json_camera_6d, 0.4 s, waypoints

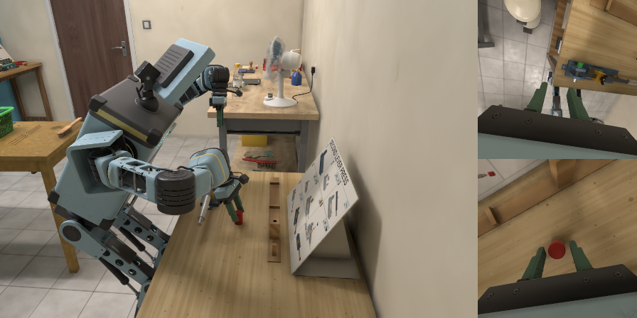R -4 190 1216, 33 90 29, -34 40 -85, 47. L -83 -157 1547, -1 97 25, -9 25 -96, 39. Base. Camera 732, -1 -90 -43
{"right": {"position": [-0.004, 0.190, 1.216], "rotation": [0.879, -0.181, -0.441, -0.343, 0.403, -0.848], "gripper": 0.047}, "left": {"position": [-0.083, -0.157, 1.547], "rotation": [0.996, 0.028, -0.086, -0.091, 0.250, -0.964], "gripper": 0.039}, "base": [0.000, 0.000, 0.000]}

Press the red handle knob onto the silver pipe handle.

{"right": {"position": [-0.002, 0.195, 1.218], "rotation": [0.879, -0.181, -0.442, -0.343, 0.404, -0.848], "gripper": 0.047}, "left": {"position": [-0.083, -0.157, 1.547], "rotation": [0.996, 0.028, -0.086, -0.091, 0.250, -0.964], "gripper": 0.039}, "base": [0.000, 0.000, 0.000]}
